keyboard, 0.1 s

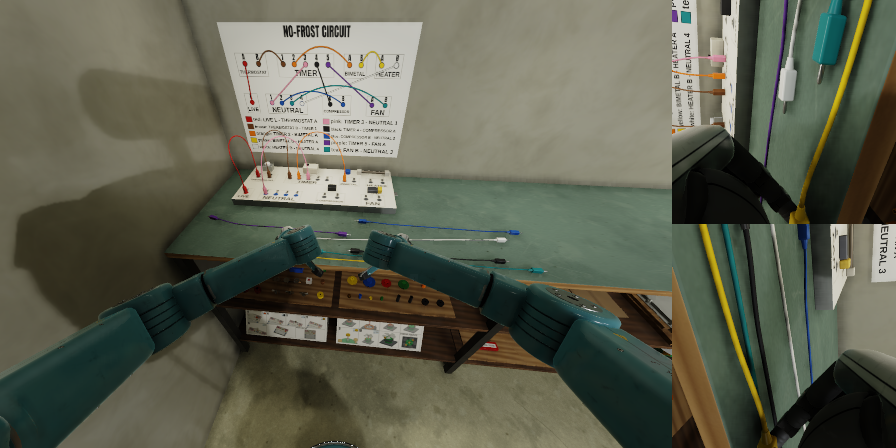R 223 504 406, 67 74 -6, 9 0 100, 0, tips 15 37 125, 16 59 126, 7 44 64. L -182 504 444, -66 74 6, -8 1 -100, 0, tips 15 -37 124, 16 -58 126, 6 -45 63. Base. Camera 524, 0 66 75, 100 0 0

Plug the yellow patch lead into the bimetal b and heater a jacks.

R> a3 r11 s2 e1 j4 L> d1 r12 s2 l4 thumb -1 4 2 index -1 -4 2
